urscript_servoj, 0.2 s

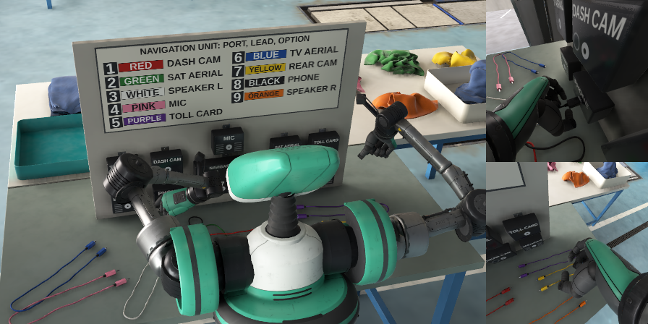R joints 121 91 -86 117 -97 91 -97, 459 -388 263, 11 40 -91, 62 -74 -26, 12, tips 17 28 106, 18 66 107, 6 43 75, -10 40 66, -21 39 60. L joints 118 22 -128 96 -114 88 -2, 594 170 64, 53 1 -85, 1 -100 0, 12, tips 17 -28 106, 17 -67 108, 6 -44 74, -10 -40 65, -21 -39 59. Torso joints 205. Base. Camera -889 367 1272, 79 -23 -57, -25 -97 3
servoj([2.1178, 1.5831, -1.5014, 2.0347, -1.6976, 1.5888, -1.6909]) # right
rq_move(224) # right
set_thumb([0.017, 0.028, 0.106]) # right
set_index([0.018, 0.066, 0.107]) # right
set_middle([0.006, 0.043, 0.075]) # right
set_ring([-0.010, 0.040, 0.066]) # right
set_little([-0.021, 0.039, 0.060]) # right
servoj([2.0545, 0.3770, -2.2348, 1.6786, -1.9896, 1.5312, -0.0288]) # left
rq_move(223) # left
set_thumb([0.017, -0.028, 0.106]) # left
set_index([0.017, -0.067, 0.108]) # left
set_middle([0.006, -0.044, 0.074]) # left
set_ring([-0.010, -0.040, 0.065]) # left
set_little([-0.021, -0.039, 0.059]) # left
set_torso([0.205])
set_base([0.000, 0.000, 0.0000])

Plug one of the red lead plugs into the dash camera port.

servoj([2.1183, 1.5841, -1.5008, 2.0361, -1.6973, 1.5896, -1.6906]) # right
rq_move(223) # right
set_thumb([0.017, 0.027, 0.106]) # right
set_index([0.017, 0.066, 0.107]) # right
set_ring([-0.010, 0.041, 0.065]) # right
servoj([2.0680, 0.3896, -2.2331, 1.7162, -1.9866, 1.5454, -0.0136]) # left
rq_move(224) # left
set_thumb([0.018, -0.028, 0.106]) # left
set_ring([-0.010, -0.040, 0.066]) # left
set_base([0.000, 0.000, -0.0001])
